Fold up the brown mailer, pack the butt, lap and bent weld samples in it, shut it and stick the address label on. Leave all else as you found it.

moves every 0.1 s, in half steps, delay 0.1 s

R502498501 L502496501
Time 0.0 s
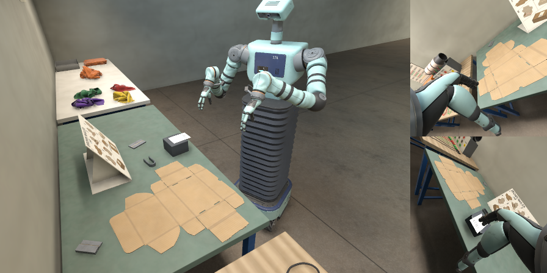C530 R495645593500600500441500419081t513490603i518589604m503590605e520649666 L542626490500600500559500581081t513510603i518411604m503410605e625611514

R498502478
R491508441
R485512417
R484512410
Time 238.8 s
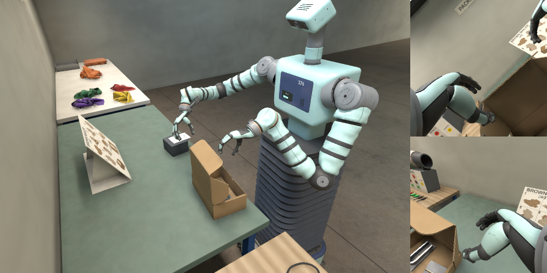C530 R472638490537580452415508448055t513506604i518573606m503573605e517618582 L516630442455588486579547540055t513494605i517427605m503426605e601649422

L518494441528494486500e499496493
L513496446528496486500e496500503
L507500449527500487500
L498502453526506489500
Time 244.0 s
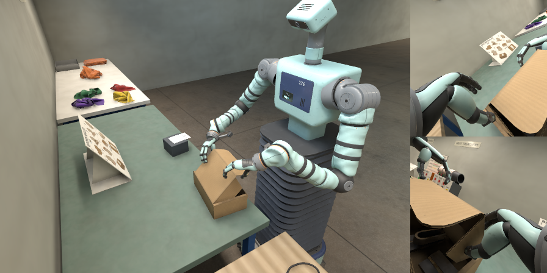C530 R497668481501580441439454436042t512512604i518567606m504566606e549645584 L522649434475594523597523510055t513494604i518427606m503427605e615653422

L493468551484490478500e426478486
L485484562486494479500e422474488
Ri500499500 L478496575488496480500e420472496
L474506583490498481500e419466500
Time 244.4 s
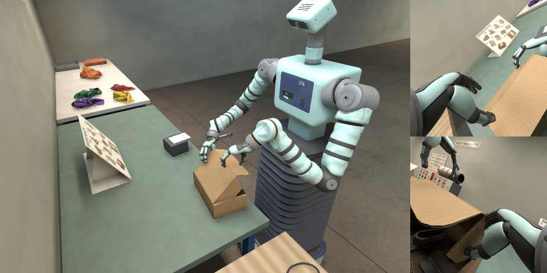C530 R497668481502581441438454436043t512511604i518567606m504566605e549645584 L520645446489599511598509515055t513494604i518427606m503427605e598648421

L471512589490502481500e418458501
L473514585492502482500e417452503
L476512578494502486500e423452504
L485508549497502489500e449464502
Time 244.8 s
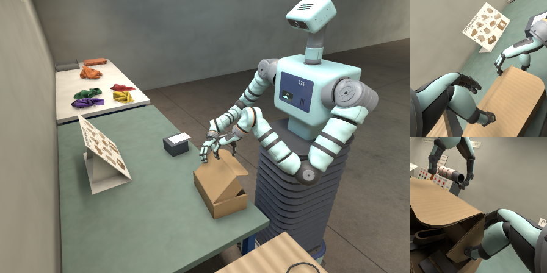C530 R497668481502580441438454436043t512511604i518568606m504566605e549645584 L515647463501600503599498515055t513494604i518427606m503427605e584641422

Rt501499500 L495502522e474478498
hold
hold
hold
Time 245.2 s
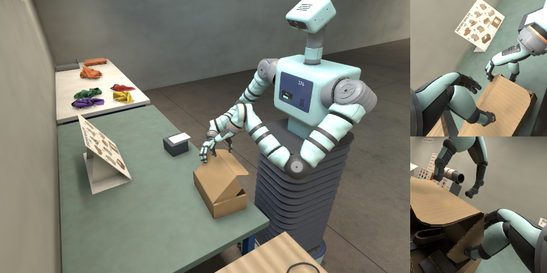C530 R497668481502581441438454436044t511511604i518568606m504566605e549645584 L512649470506600501599494515055t513494604i518427606m503427605e577636422

L503498499500500500500
hold
L501500503t500502500i500497499m500498500
L501512519501504503500e490486488
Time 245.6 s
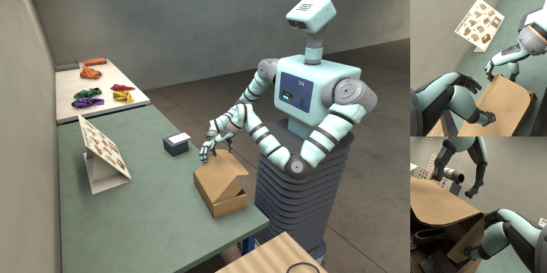C530 R497668481502581441438454436044t511511604i518568606m504566605e549645584 L512649470506600501599494515055t513494604i518427606m503427605e577636422

L501526532500506504500e487482486
L498530526500504504500
R501498503501500498500 L498526517500502504500
R492496519505502491500 L500514509
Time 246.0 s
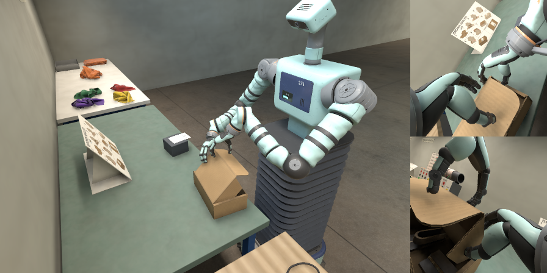C530 R497668481502581441438454436044t511510604i518568606m504566605e549644584 L511655476504600500599496512059t513496604i518424605m503425605e576634421

R481496535507504483500 Li499501501
R467500532510498478500t501496500i499505499m500506500 L503500499501500503500
R454504518514494474500m500507500e429454501 Lt500501500
R443508508516492470500t500496500i500505500m500507500e424456482 L503502499501500503500
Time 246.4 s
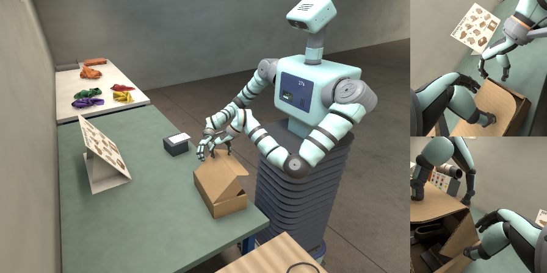C530 R492669487513583446433467433048t512509604i518569605m504568605e539637588 L511656476501600500599499512059t513496604i517424605m503425605e576634421

R443510501516490470500e425458467 L503502499501500503500
R449514493515490472500e437468453 L503500499498500504500i501501500
R458518489513492475500e450480444
R476528481510494481500 L503500499501500503500
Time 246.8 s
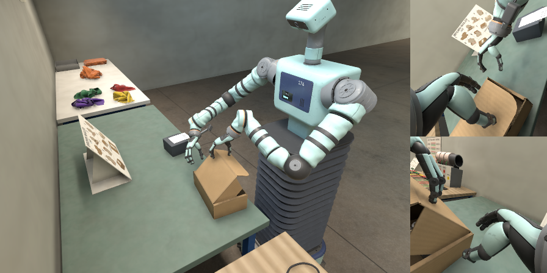C530 R481672488534583455433488427055t512506604i518573605m503573605e527631581 L511657476500600500599500512060t513498604i517425606m503425605e576634421

R493536471508496489500 L503500499501500503500t500499500
R507538465506498494500 L504500497500500504500
R518538466
R528530474 L503500499499500502500
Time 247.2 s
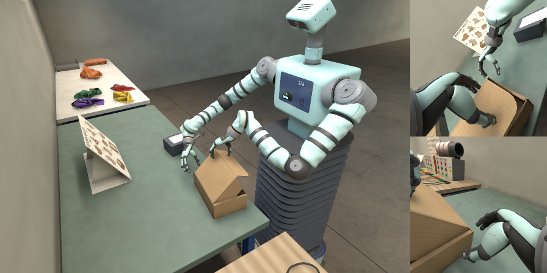C530 R479680483545581462435500424055t512506604i518573605m504573605e523631570 L511657476497600500599503512060t513497604i518425605m503425605e577635420

R530520482 L503502499500500504500
R519508490 L501510498498500512500t499499501
L497518496496500520500e519512490
Rt501500500 L496524495498500521500
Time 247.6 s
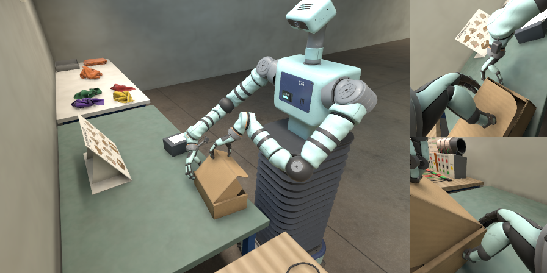C530 R483685478545581462435500424055t512506604i518573605m504573605e525634567 L511658476492600499599508512060t513497604i518425605m503425605e578635419

L494526494498500517500t500499500
Rt502500500 L493526492499500511500t501495500i500503500m500502500
R503498499 L492526494501500507500t501493500i499504500
Rt502500501 L496524495499500511500
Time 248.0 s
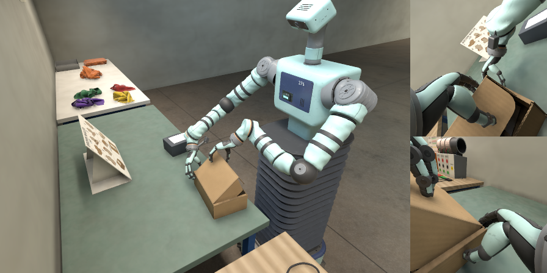C530 R483685478545581462435500424055t511506604i518573605m504573605e525634567 L509664475480598497597520512059t512497605i518425605m503425605e581637417

L504522497498500512500t500494500i500504500m500502500
Rt503500501 L507520499499500511500t501494500m500503500
L507516499500500509500i500504500
L507516499499500506500t500496500i500502500m500501500
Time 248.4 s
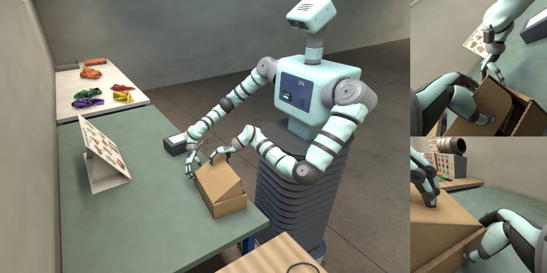C530 R483685479545581462435500424055t512505605i518573605m504573605e525634567 L509668475473596497595528511055t512495605i518427605m503428605e583638416

Rt503500500 L506516501t500497500i500501500
L508514502499500502500t500498500
L513512500t500498500i500500501m501500500
R504498497500500500500 L525506495501500503500t500498500
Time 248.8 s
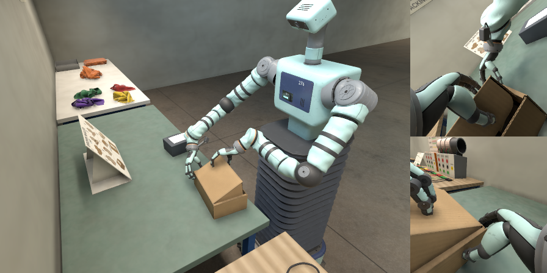C530 R483685479545581462435500424055t512505605i518573605m504573605e525634567 L510671476469595496594531511057t513497605i518427605m503427605e585639416

L536502492t499498500i500501500
Rt503500499 L539506498501500498500t499499500m500502500e520508492
Rt500501499 L535510507500500496500e513506500
Rt499501500 L529514509499500493500t500501500i499500500m500499500e511508506
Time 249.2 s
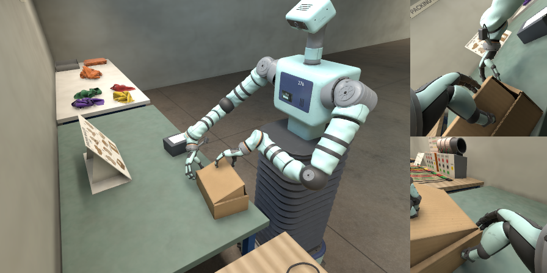C530 R483685478545581462435500424056t515505605i518573605m504573605e525634567 L516672475468595497594533511058t512496605i518424605m504425605e590641414

Rt498501500 L525518509500500491500
L519524508502500492500i500501500m500501500
Rt499501500 L513526505501500494500
L508526502500500496500m500504500
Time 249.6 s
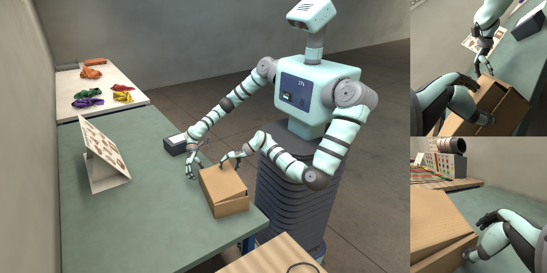C530 R483685478545581462435500424056t513505604i518573605m504573605e525634567 L521676477472596497595528511061t512496605i517423605m503422605e592643415

L504522500i500502501
L503514499m500505500
L503508499i500501500
Li500500499m500505500
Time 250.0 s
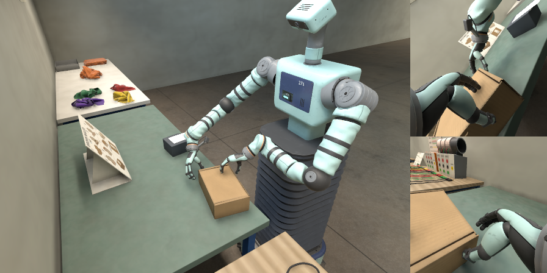C530 R483685478545581462435500424055t513506604i518573605m504573605e525634567 L521681477474596497596527511060t512496605i517425606m503423605e593644416

hold
Lm501506500
hold
R499492502t500504500i500498500m500497500 Li500500501m501507501
R488472510t500509500i500492500m500492500 L503496499
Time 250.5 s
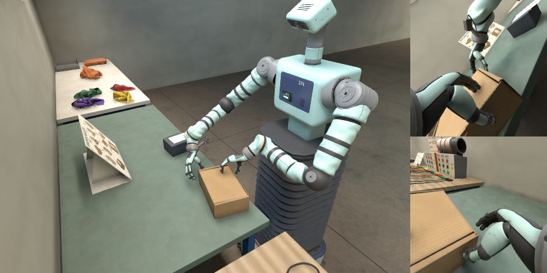C530 R483685478545581462435500424055t513506604i518573605m504573605e525634567 L521681477473596497596527511060t512496605i518425605m503423605e593644416

R475448521t500513500i500488500m500488500 L500492500m500508500
R475432534499500502500t500512500i500488500m500488500 L491492495
R483428545500500504500t500503500i500498500m500499500 L482492491e481486492
R490434561498502508500t501512497i499492498m500497499 L475492487m500497500
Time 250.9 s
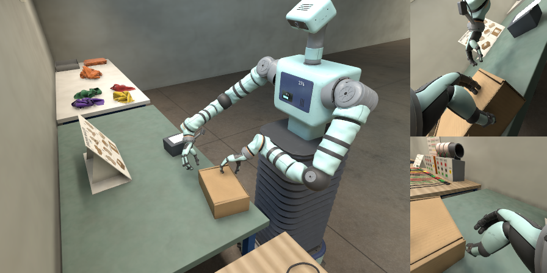C530 R478674484543581462435499424030t513518604i518561606m504561605e522630572 L520681476474597497596526511056t512496605i517425606m504430605e593644416

R494444574497502514500t500502500i500497500m500497500 L472494485m500495501
R495460586496504520500t500505499i500494499m500497500 L470494484m500495500
R497476596494506524500t501513496i500489497m500494498 L468496483
R498486601494506528500t500499500i500499500m500499500 L466496482t498497500
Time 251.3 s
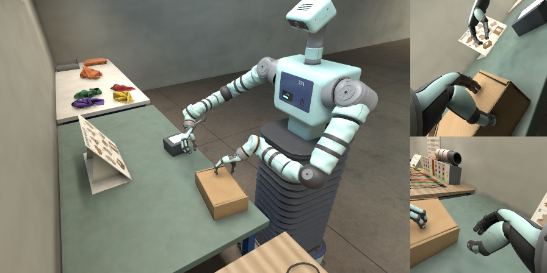C530 R477664502531586459433489426021t513524603i518555605m504559605e526624588 L513680474474597497596526511062t514499604i517425606m504425605e589641415

R499492604493506530500t500505499i500497500m500497500 L469496481t498496500e477482492
R498494606493506530500t499491503i500507502m500502502 L471496482t498495500
R497494607495506531500m500501501 L472498485t497495500
R497496607495506531500 L474496486
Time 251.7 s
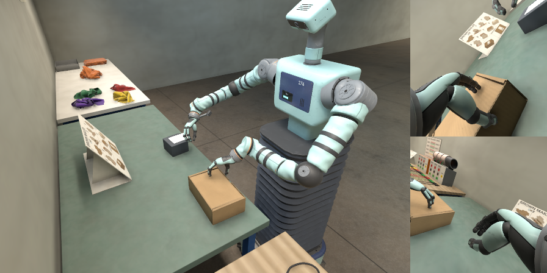C530 R475662525509588454435470430018t513525604i518554605m504557605e540623605 L506680470474597497596526512061t514498604i517425606m504425605e584637414

R497496607495508531500 L482492488t497496500
R498496606494508533500 L498470495t497496500
R497496607494508533500 L513448500e498492487
R499498608495508531500 L519438494501504498500e497486480
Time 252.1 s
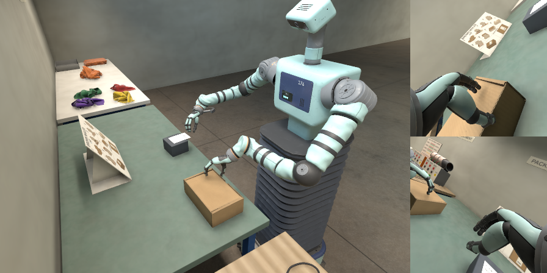C530 R474661548485585450441452435024t512521605i518557605m504557605e558626612 L503676469474597497596526512058t512495604i517425606m504425605e582635413

R499498608495508531500 L516438479500506496500t501501500e501480469
R497498607492508532500 L512448456499510493500t501502500e503468452
R496498600493508530500 L513462437498514490500e511456433
R499500561497504519500 L516474423499518488500t501502500e521446423
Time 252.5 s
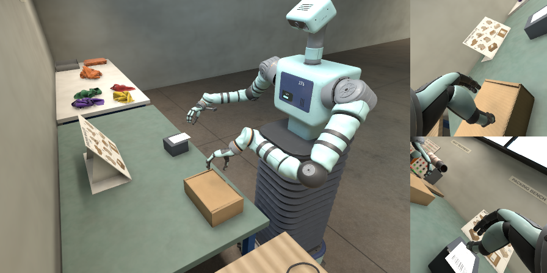C530 R473660572463577447451436441024t512521605i518557605m504557605e569633609 L506664462478597498597522505058t512495604i517425606m504425605e582631405

R502500522 L517482414499520488500e529438420
L518486407500522487500
L519486406499522486500
L520486407499522486500
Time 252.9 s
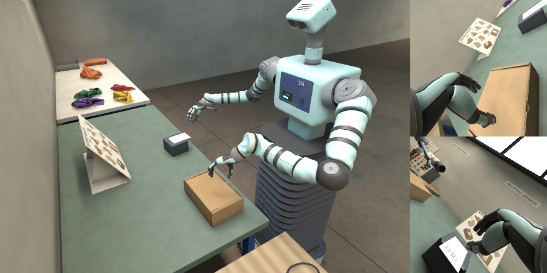C530 R472660577458574447454433442024t512521605i518557605m504557605e570635608 L509661443487599500599513490059t513497604i517425606m504425605e588618388

L520488407499522486500
R503498499 L518488410500522487500
L516488420500520487500
L510490447500512491500
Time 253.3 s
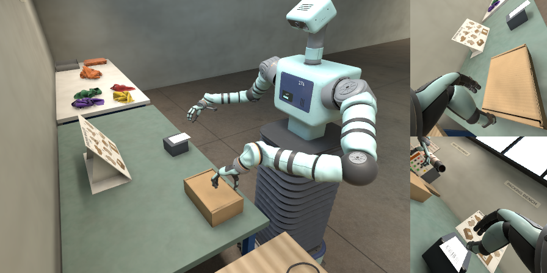C530 R472660577458574447454433442024t512521605i518557605m504557605e571635608 L513659424497600500596503473059t513497604i517425606m504425605e596603377

L504492475
L504496493
hold
hold
L503498499
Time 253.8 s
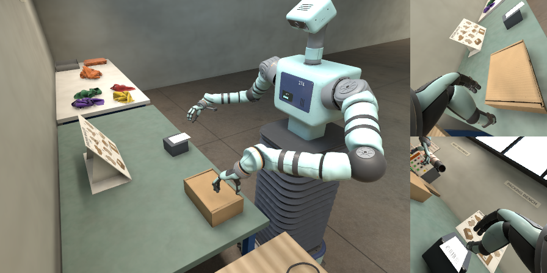C530 R472660577458574447454433442024t512521605i518557605m504557605e571635608 L514658419500600500595500470059t513497604i517425606m504425605e598598374

R503502499499500502500 L503498499500502500500
R506536501491500509500
R510568503481500515500 L503498499500500500500
R504574497480502516500e475552428
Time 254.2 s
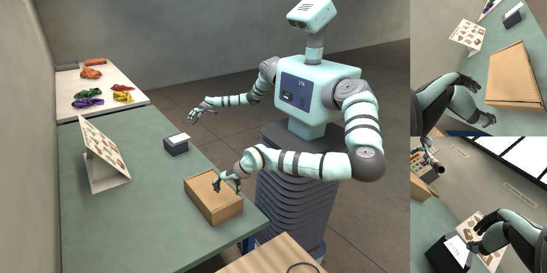C530 R473666577455569444457428445024t512521605i518557605m504557605e570638605 L514658418500600500595500469059t513497604i517425606m504425605e598598374

R498566492484502514500e462542427
R490550488489500508500e455526440
R483534484494500503500e454512455
R479520480e461506468
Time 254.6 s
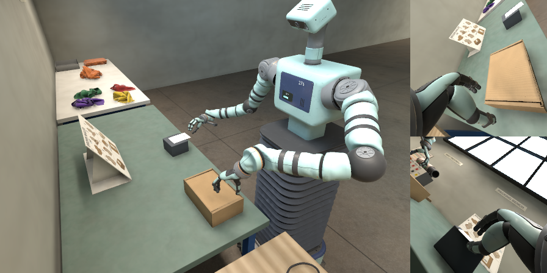C530 R471679575449558436464419455024t512521605i518557605m504557605e563646590 L514658418500600500595500469059t513497604i517425606m504425605e598598374

R476508481500500500500
R475502482
R479498484 L502496501
R488496489
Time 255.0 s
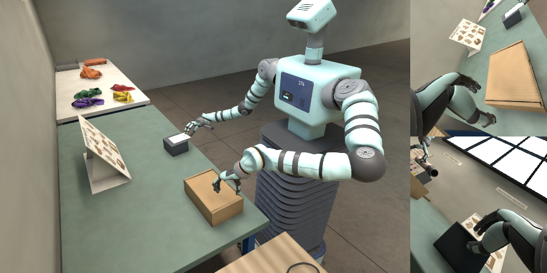C530 R465682571449557436464418456024t512521605i518557605m504557605e555647585 L514658418500600500595500469059t513497604i517425606m504425605e598598374

hold
hold
hold
Rt500506500i500495500m500495500
hold
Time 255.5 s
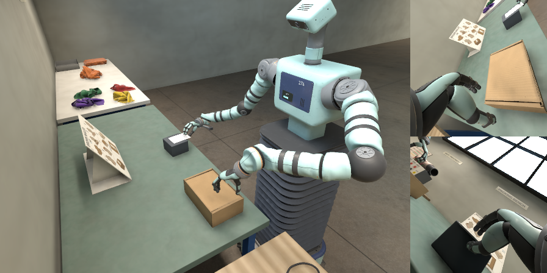C530 R464682570449557436464418455022t512522605i518557605m504556605e553646584 L514658419500600500595500469059t513497604i517425606m504425605e598598374

Rt500506500i500495500m500495500
Rt500506500i500495500m500494500
Rt500505500i500495500m500495500
Rt500505500i500494500m500494500
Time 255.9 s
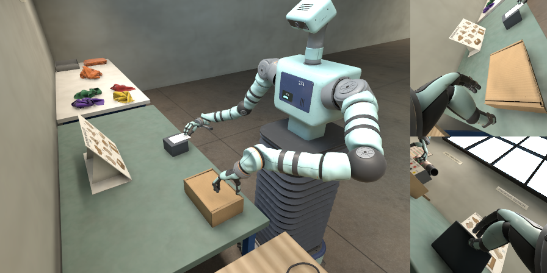C530 R464682570449557436464418455009t513529605i518551606m504550606e553646584 L514658418500600500595500469059t513497604i517425606m504425605e598598374

Rt500506500i500494500m500494500
Rt500506500i500494500m500494500
Rt500505499i500497499m500498499
Rt501509496i500496497m500497497
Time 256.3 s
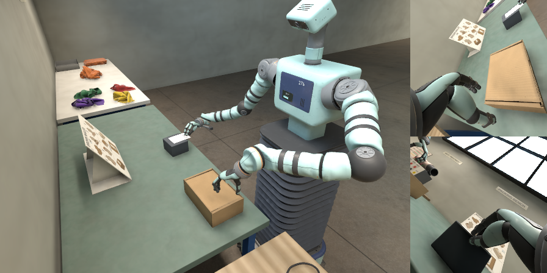C530 R464681570449557436464418455003t512531606i518546606m503546607e553646584 L514658419500600500595500469059t513497604i517425606m504425605e598598374

hold
hold
Rt501508497i499496498
R507496504t501508497i499494498m500496498 Lt500493500i500504499m500506500
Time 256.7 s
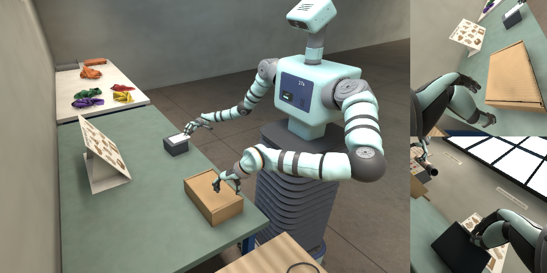C530 R464681570449557436464418455000t513533604i518546605m503547605e553646584 L514658418500600500595500469059t513497604i517425606m504425605e598598374

R517490511t501509497m500495498 Lt500488500i500509499m500511500
R525484518i500492497 Lt500488500i500511500m500512500
R533480522t502509497i500491497m501494498 Lt500497500i500502500m500501500
R532476521t501510496i499491496 Lt501489498i500508499m500503499
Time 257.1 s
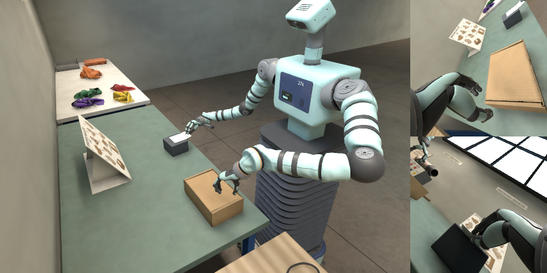C530 R468679573449558436464418455000t513535604i518544605m503545605e559647586 L514658418500600500595500469038t513486604i517435605m504435605e598598374

R528472520t501512495 Lt500498500i500504500m500504500
R527466517500500500500t501512495i499491496m500495498 Lt500498500i500504500m500504500
R526458516504500497500 Lt500497500i500502500m500501500
R522448510507500495500 Lt501485497i500509498m500503499
